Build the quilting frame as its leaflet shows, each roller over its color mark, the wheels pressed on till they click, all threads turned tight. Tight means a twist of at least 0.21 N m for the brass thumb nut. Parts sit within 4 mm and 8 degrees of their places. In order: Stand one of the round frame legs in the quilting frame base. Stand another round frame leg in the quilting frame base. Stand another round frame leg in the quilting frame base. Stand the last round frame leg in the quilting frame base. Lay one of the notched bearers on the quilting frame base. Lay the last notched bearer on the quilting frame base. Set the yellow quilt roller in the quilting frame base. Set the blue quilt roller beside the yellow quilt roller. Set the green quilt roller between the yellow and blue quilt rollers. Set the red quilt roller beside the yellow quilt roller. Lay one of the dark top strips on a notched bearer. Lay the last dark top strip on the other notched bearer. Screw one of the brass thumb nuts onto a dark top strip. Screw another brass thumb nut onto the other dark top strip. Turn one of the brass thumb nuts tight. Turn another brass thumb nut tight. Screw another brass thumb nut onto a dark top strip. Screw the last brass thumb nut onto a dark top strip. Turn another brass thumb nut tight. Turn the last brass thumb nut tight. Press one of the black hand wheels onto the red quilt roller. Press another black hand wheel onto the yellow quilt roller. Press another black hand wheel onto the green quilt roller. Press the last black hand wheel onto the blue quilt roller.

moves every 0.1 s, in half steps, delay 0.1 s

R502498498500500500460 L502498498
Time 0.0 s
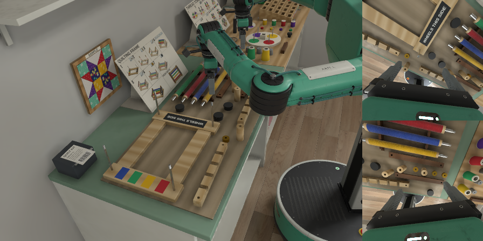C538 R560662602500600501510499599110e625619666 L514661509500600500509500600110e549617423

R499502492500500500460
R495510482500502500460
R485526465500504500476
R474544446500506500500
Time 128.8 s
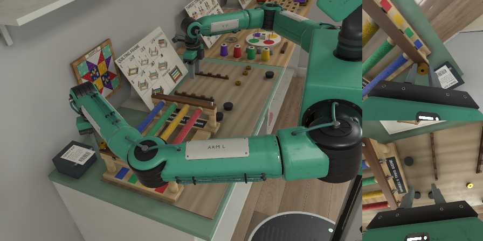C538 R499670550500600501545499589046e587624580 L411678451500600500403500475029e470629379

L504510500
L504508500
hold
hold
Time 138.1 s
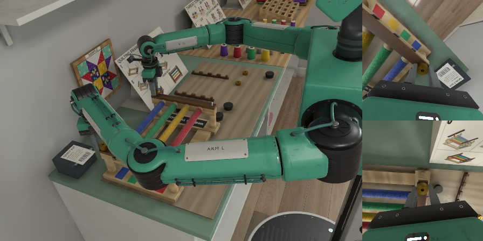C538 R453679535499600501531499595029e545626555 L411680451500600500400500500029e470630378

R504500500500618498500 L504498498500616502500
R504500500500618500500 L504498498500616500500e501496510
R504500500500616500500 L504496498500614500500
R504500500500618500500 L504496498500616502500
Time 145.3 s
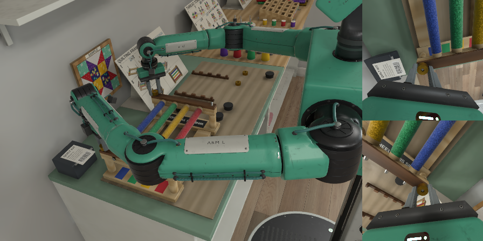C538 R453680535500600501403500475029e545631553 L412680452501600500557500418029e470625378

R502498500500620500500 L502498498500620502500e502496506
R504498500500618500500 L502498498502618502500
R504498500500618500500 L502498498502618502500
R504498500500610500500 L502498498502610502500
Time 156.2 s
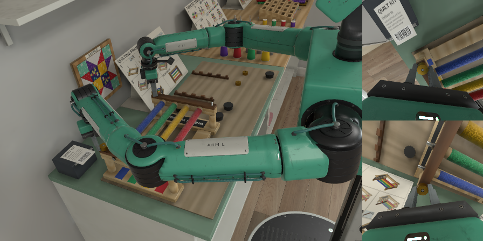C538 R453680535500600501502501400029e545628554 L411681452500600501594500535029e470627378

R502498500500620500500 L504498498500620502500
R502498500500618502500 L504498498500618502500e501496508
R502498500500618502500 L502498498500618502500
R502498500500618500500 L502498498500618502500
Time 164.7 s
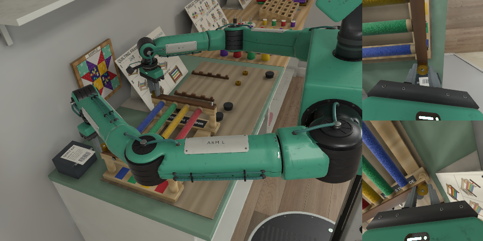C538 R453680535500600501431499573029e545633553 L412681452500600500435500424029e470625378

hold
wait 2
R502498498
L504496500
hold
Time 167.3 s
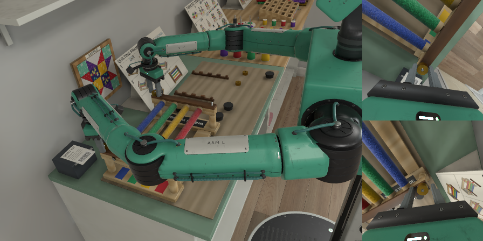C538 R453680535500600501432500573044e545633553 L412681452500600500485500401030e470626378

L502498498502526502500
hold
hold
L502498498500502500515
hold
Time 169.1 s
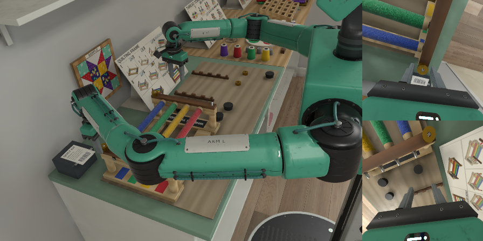C538 R482674555499600501419499559048e570631572 L412681452500600500465500406043e470625378

R610520574500478498500
R610522576500478500500
R608522574500476500500
R608520574500476498500
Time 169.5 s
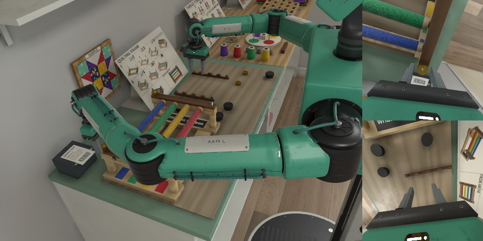C538 R505679572500600501410499544048e595632581 L412681452500600500465500406043e470625378

R608520572502478498500
R610522574502478500500
R608520574500478500500
R610520574500478500500
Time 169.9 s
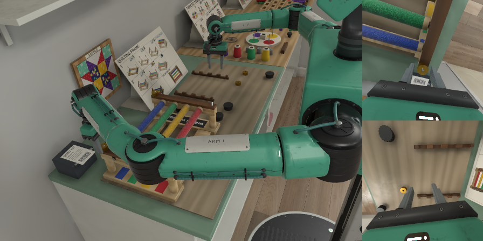C538 R529685589500600501404500528048e619629583 L412681452500600500465500406043e470625378

R608520572502478500500 L502498498
R608522574502476498500
R608526574500476498500
R599534567500478500500
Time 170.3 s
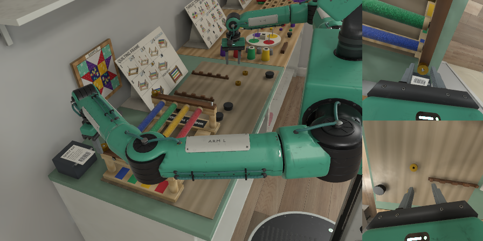C538 R552690606500600501401500511048e639624581 L412681452500600500465500406043e470625378

R589542557502478500500
R557540538502482500500
R527532516502486500500
R508518503
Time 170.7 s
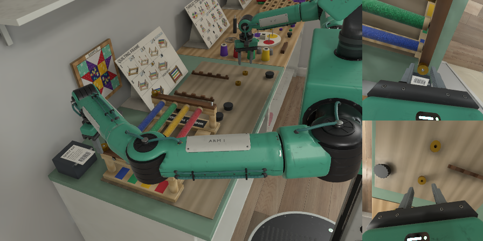C538 R567699617500600501400500496048e649620578 L412681452499600500465500406043e470625378

hold
R500496496500500500500
R502496496
R502500496 L502494498
R500512494 L502482496
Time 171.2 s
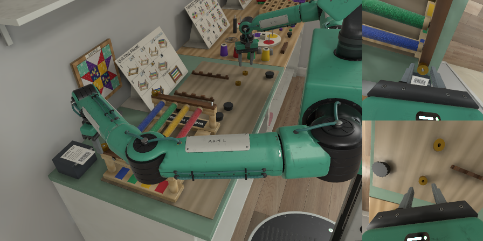C538 R568701618500600501400500494048e649620578 L412681452500600500465500406043e470625378

R497524492 L503464492
R500536494 L506440471
R500544496 L510428443
R502538496 L513450407
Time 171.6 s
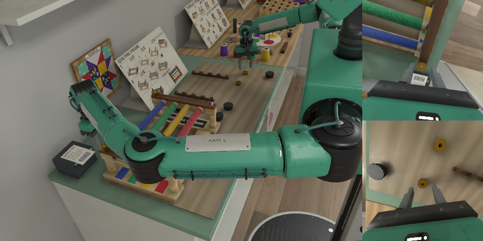C538 R567706617500600501400500494048e648621579 L412674449499600500465500406043e470622375

R502524496500500500460 L517486380e501498388
R500512496500498500460 L520504368e511502379
R500500496500498500460 L522508368500502498500e517506386
R502482498502500500471 L522510368e527508386
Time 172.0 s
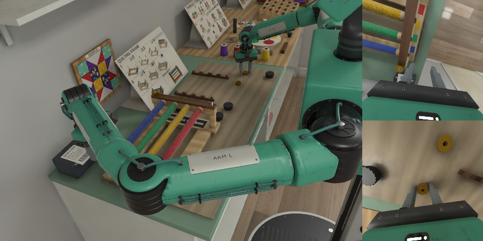C538 R567713616500600500400500493029e646624579 L416668426499600501465500406043e471620350

R502460498 L520512372e532510395
R495428484500500500500 L519512376e537508403
R485406467 L517510386e538504415
R471408440 L514506415
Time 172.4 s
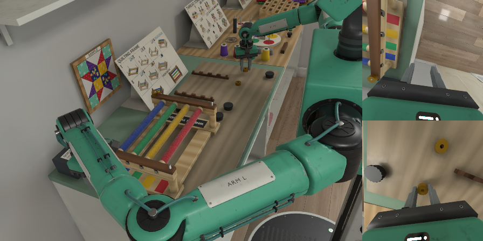C538 R567705615500600501400500493029e648621579 L420670399499600500464500407043e479621326

R457424413 L508502449
R448444398 L504502478
R445462390
R445472384498500500500e461512515
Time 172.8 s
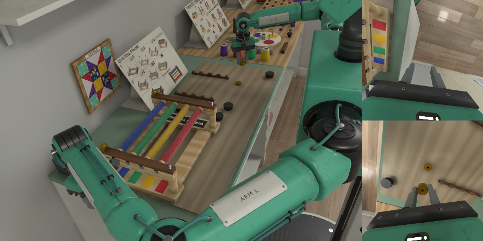C538 R559688598501600502400501493029e649621578 L422671386500600500464500407043e484622316

R445476384e451512518
R445478382 L502498498
R445478382
R445480384
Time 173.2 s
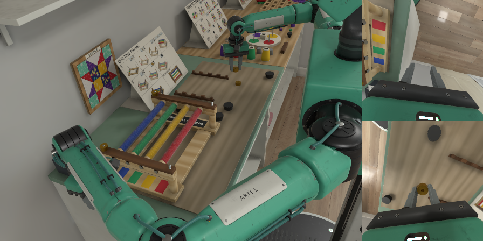C538 R547683573500600501400501493029e640624581 L422671386500600500464500407043e484621316

R443480384
R443478384498500500500
R445478384e388520503
R445478384
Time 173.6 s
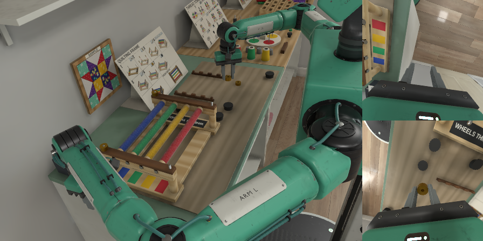C538 R535679548501600501400501493029e620630583 L422671386500600500464500407043e484621316

R445478382
R445478382
R445478384
R447478386498500500500e370506458
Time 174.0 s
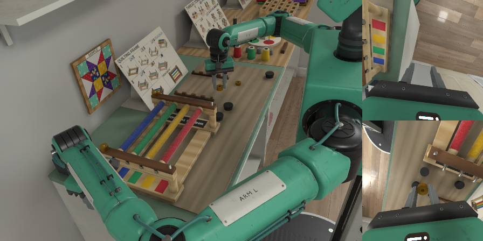C538 R523674522501600502400501493029e593634580 L422671386500600500464500407043e484621316

R447478384e372494450
R447478384e377472443
R447478384e381468433
R447478386e388480424
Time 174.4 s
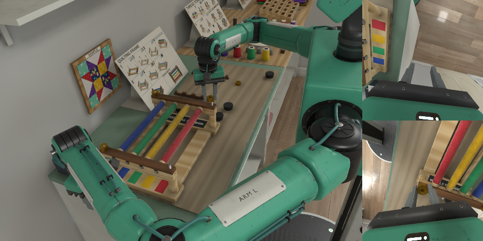C538 R511670497501600501400501493029e565632569 L422671386500600500464500407043e484621316

R445478384e396472420
R445478386e405458415
R447478388e413462408
R447478386
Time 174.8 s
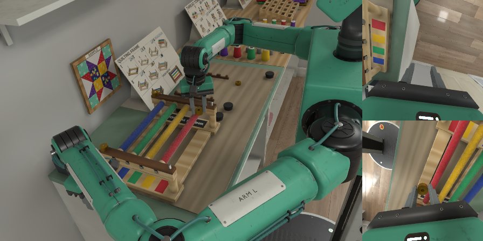C538 R499665472501600502400501493029e542624551 L422671386500600500464500407043e484621316

R447478388
R447478388
R447480388
R445488388
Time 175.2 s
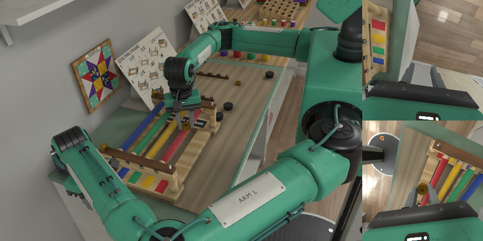C538 R487661446501600502400501493029e526619528 L422671386500600500464500407043e484621316

R447500390498500500500
R452526401
R462548423
R479550459
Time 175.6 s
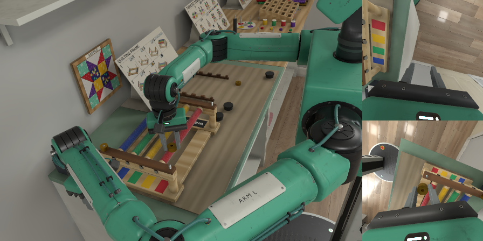C538 R476662422502600501400502493029e518618503 L422672386500600500464500407043e484621316

R493540490
R500522504
hold
hold
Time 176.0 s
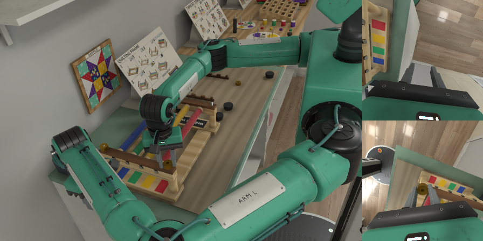C538 R473671416501600501400501493029e517622497 L422672386500600500464500407043e484621316

hold
R504506520
R505512536
R505520534
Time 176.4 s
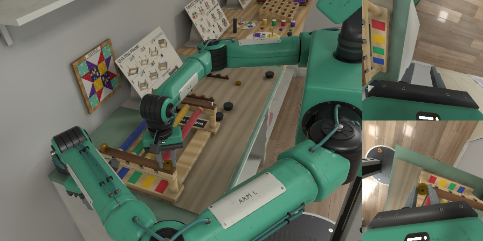C538 R473672417501600501400501493029e517623499 L422672386500600500464500407043e484621316

R501524518
R502524506
R502520502
R504520502
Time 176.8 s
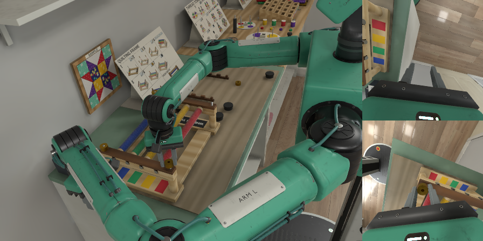C538 R473676422501600501400501493029e518625503 L422671386500600500464500407043e484621316

hold
hold
hold
R502502502500500502519
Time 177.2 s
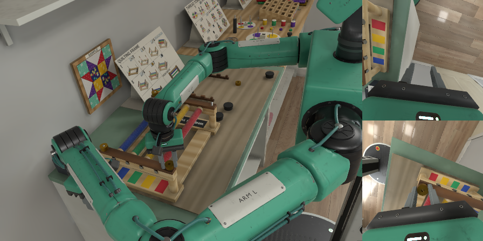C538 R473678422501600501400501493029e518626503 L422672386500600500464500407043e484622316

hold
hold
hold
R504494500
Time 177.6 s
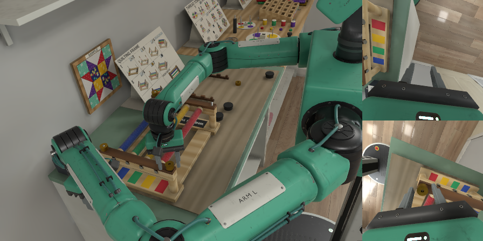C538 R473679422500600501400500493048e518627503 L422672386500600500464500407043e484622316

R502478500
R504460506500498500500
R514434523500488500500
R526416548500476500500
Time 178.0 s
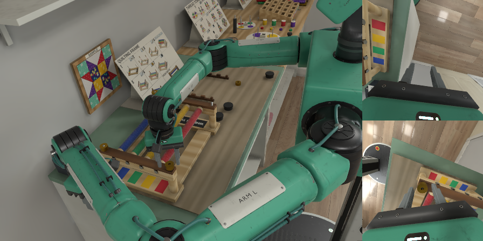C538 R473675422500600501400500493048e518624503 L422672386500600500464500407043e484621316

R542432581500464500500
R554464608500456500500
R559492620500452500500
R561508622500450500500
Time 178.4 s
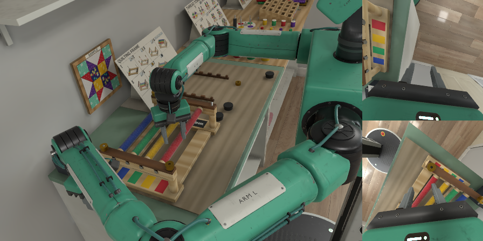C538 R480662438500600501405500468048e523618520 L422671386500600500464500407043e484621316

R561518620500452498500
R563520622502450498500
R563520622502450500500
R561520622500452500500
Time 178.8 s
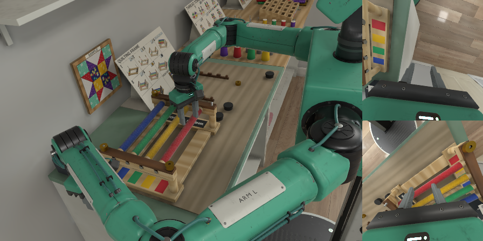C538 R493665465500600501423501436048e537621545 L422672386500600500464500407043e484622316

R562522624500452500500
R561520620502452500500
R561518620502452498500
R561520620500452498500
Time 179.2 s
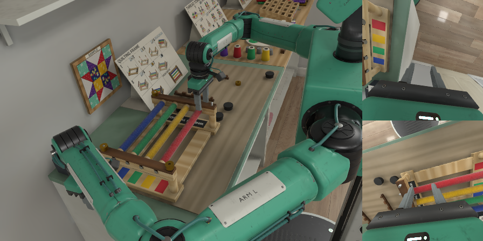C538 R505669491499600501452501413048e559624566 L422671386500600500464500407043e484622316

R561520620500452500500
R561518620502452500500
R561518620502450500500
R559518620502450500500e622494525
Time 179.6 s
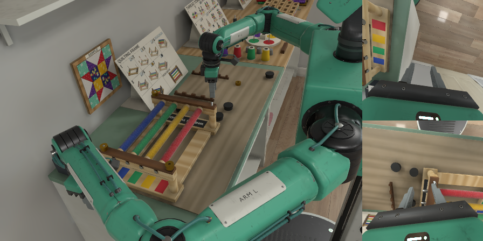C538 R518674518500600501486501401048e587626579 L422671386500600500464500407043e484622316

R559518618502452500500e620488517
R561518620500452500500
R561518618500452500500
R559518620502450500500
